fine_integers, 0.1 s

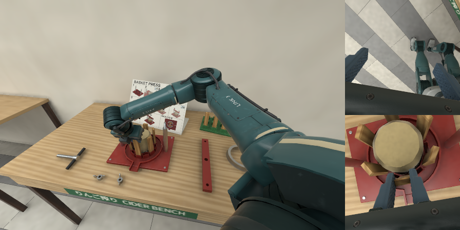R 535 -151 137, 32 -31 -89, -70 -72 0, 24. L 363 327 391, -1 -1 -100, -15 -99 1, 110. Base. Head -35 34. Camera 102 -51 551, 68 -48 -56, -58 -82 0
53516,-15052,13738,26875,-10958,6364,2391,36334,32656,39148,31241,-2309,-107,10999,0,0,0,-6131,5936

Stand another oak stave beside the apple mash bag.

53516,-15053,13243,26875,-10958,6368,1192,36336,32659,39145,31241,-2310,-109,10999,-3,11,-1,-6129,5936
